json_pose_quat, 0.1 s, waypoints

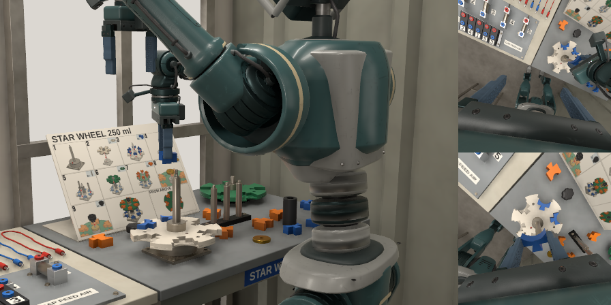R 453 -63 258, 0 -1 -100, 76 -65 0, 47. L 402 109 464, 0 0 -100, 0 -100 0, 110. Base. Camera -471 1078 527, 54 -82 -18, -84 -55 1
{"right": {"position": [0.453, -0.063, 0.258], "rotation": [0.003, 0.909, 0.417, -0.001], "gripper": 0.047}, "left": {"position": [0.402, 0.109, 0.464], "rotation": [0.000, -1.000, 0.000, 0.000], "gripper": 0.110}, "base": [0.000, 0.000, 0.000]}

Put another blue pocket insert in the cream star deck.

{"right": {"position": [0.456, -0.025, 0.200], "rotation": [0.002, 0.819, 0.573, 0.000], "gripper": 0.036}, "base": [-0.001, 0.000, 0.000]}
